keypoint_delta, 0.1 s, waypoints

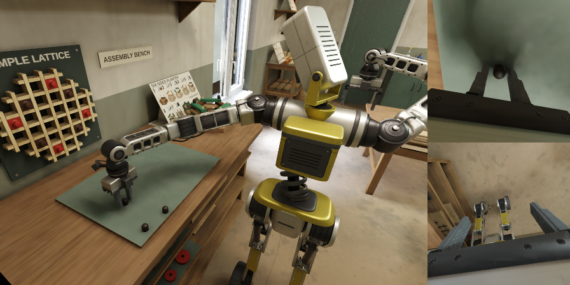R 661 337 981, 0 100 0, 88 0 -47, 110. L -305 599 618, 0 100 0, 48 0 88, 36. Base. Camera 632, 2 49 87, 100 -3 0

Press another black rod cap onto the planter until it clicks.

R500500500 L501506500499499500499499500 B500500500
